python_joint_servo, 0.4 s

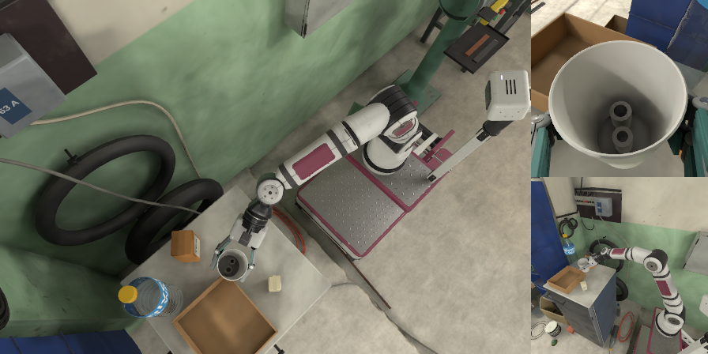R joints 4 25 -9 86 64 28 96, 973 -34 146, 82 24 -53, 36 -92 15, 72. Torso joints 454. Camera 982 117 1109, -25 -27 -93, -73 68 0
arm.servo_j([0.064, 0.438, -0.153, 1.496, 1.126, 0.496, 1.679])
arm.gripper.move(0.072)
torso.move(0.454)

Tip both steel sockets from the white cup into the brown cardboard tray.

arm.servo_j([-0.002, 0.661, -0.154, 1.129, 0.984, 0.559, 1.615])
arm.gripper.move(0.071)
